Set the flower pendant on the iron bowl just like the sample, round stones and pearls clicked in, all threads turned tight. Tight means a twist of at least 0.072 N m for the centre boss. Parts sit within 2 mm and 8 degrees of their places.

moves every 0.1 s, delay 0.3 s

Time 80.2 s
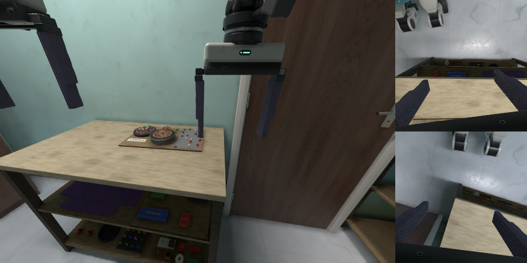C525 R521534318500600500400500500128e574481266 L426516314500600500400500501128e402484251 E500525

hold
R500498500 L500498500
R500492500e500492500 L500492500e500492500
R500485500e500484500 L500485500e499484500
R500479500e500480500 L500480500e500480500
R500475500e499480500 L500475500e503479501
R500476500e499480500 L500475500e503479501
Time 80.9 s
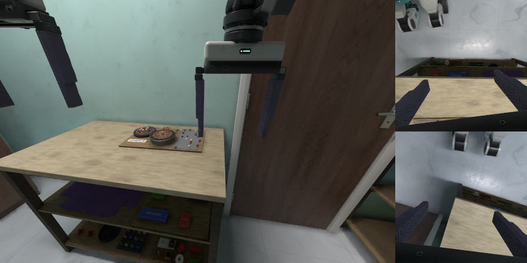C525 R521534318500600500400500500128e574481266 L426516314500600500400500501128e403484251 E500525

R500479500e500480500 L500479500e501480500
R500481500e500480500 L500482500e500480500
R500482500e500480500 L500482500e499480500
R500481500e500480500 L500480500e499480500
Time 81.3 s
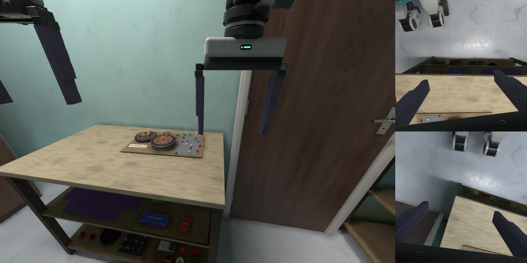C525 R521532318500600500400500500128e573481266 L425514314500600500400500501128e403483252 E500525

R500480500e500480500 L500480500e500480500
R500480500e500480500 L500481500e500480500
R500480500e500480500 L500481500e500480500
R500484500e501480500 L500483500e498481499
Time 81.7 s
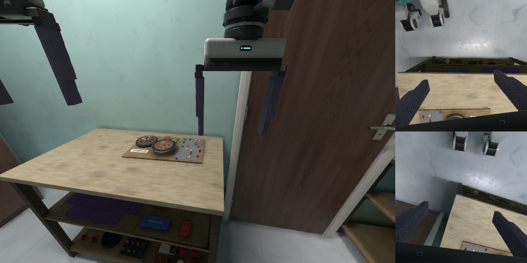C525 R521532318500600500400500500128e573481266 L426515314500600500400500501128e403483252 E500525

R500490500e502484500 L500490500e496486499
hold
hold
hold
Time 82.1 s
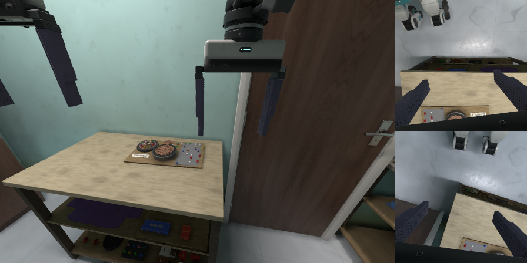C525 R521534318500600500400500500128e574481266 L426516314500600500400500501128e402484251 E500525

hold
hold
B501500501
B503500507
B506500515
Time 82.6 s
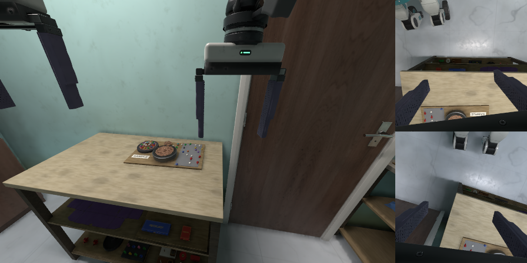C525 R522534318500600500400500500128e574481266 L426516314500600500400500501128e402484251 E500525

B510500524
R499500501 L499500500 B514500533
R499500501 B518501541
L499500500 B521501548
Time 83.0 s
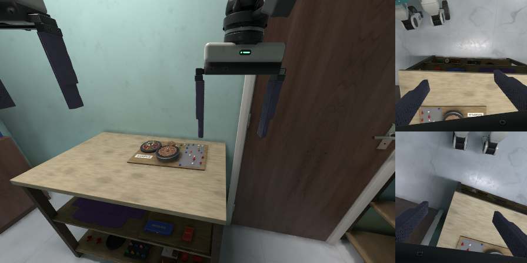C525 R521534318500600500400500500128e574481266 L426516314500600500400500501128e402484252 E500525

B524501555
R499500500 L499500500 B526502562
B528502567
B530502571
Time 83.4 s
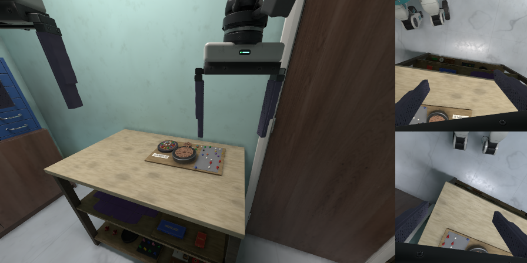C525 R521534318500600500400500500128e574481266 L425516314500600500400500501128e402484251 E500525

B532502574
L500500500 B533502577
B533502579
R499500500 B533503580
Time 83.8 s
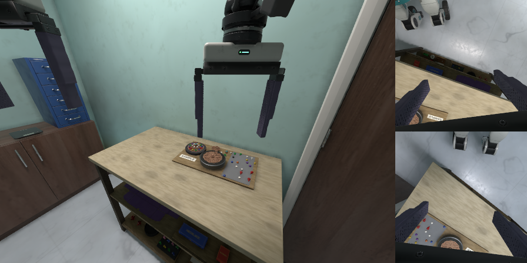C525 R521534318500600500400500500128e573481266 L425516314500600500400500501128e402484251 E500525

B533503579
B533502577
B532502574
B531502571
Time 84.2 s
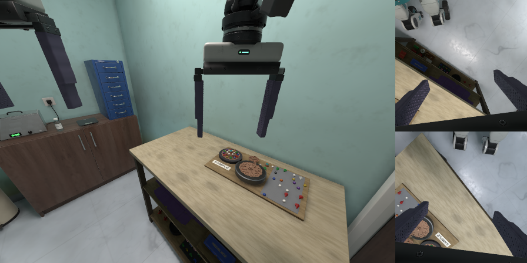C525 R521534318500600500400500500128e573481266 L425516314501600500400501501128e402484251 E500525

B528502567
B526502562
B523501555
B521501548
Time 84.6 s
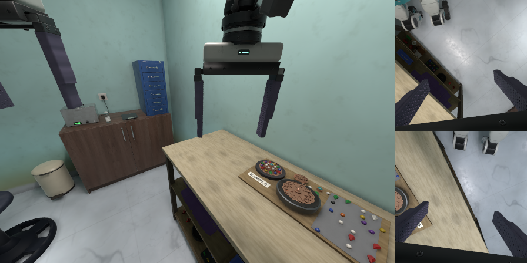C525 R521534318500600500400500500128e573481266 L425516314501600500400501501128e402484251 E500525

R501500499 B518501541
B514500533
B510500525
L502499499 B506500516
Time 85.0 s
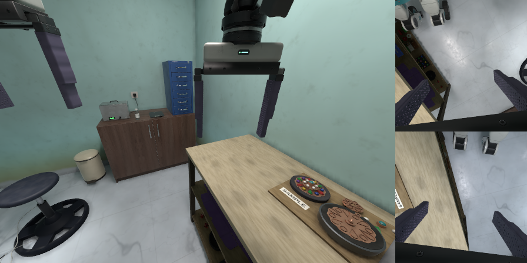C525 R521534318500600500400500500128e573481266 L425516314501600500400501501128e402484251 E500525

R502500500 B503500507
L501500501
hold
L500500500
